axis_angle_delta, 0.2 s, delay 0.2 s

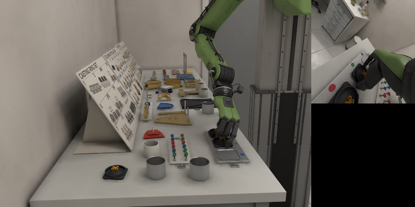R 232 -294 23, 8 -25 -96, 96 29 0, 37, tips 13 11 125, 14 81 125, 6 45 63, -10 43 56. Base. Camera 1091 -408 406, -95 -11 -28, -10 99 -4

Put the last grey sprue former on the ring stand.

position: 0.0 0.0 0.7; rotation: 0.63 0.60 0.49 0.2; gripper: 4.2; thumb: 0.2 -0.3 0.0; index: 0.1 0.5 0.0; middle: 0.0 -0.1 0.9; ring: 0.0 -0.3 0.7
base: 0.0 0.0 0.0
